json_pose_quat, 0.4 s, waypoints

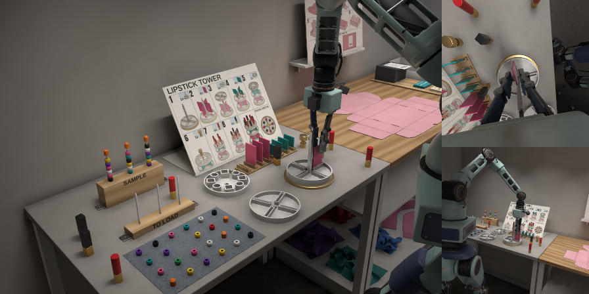R 376 -348 838, 0 1 -100, -92 40 0, 20. Base. Camera 148 854 1408, 38 -82 -43, -91 -41 -3
{"arm": {"position": [0.376, -0.348, 0.838], "rotation": [0.004, -0.547, 0.837, 0.004], "gripper": 0.020}, "base": [0.000, 0.000, 0.000]}

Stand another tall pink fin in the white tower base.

{"arm": {"position": [0.393, -0.351, 0.880], "rotation": [0.005, -0.597, 0.802, 0.002]}}
